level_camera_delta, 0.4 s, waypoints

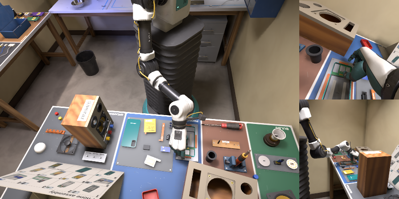R 96 826 280, 21 96 -17, -32 -9 -94, 25, tips 15 19 124, 15 75 125, 6 43 74, -9 40 66, -22 39 59. Base. Camera 867, -7 81 59, 100 9 0

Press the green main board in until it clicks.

R499507488496523501500t500500500i500500500m500500500r500500500l500500500 B500500500
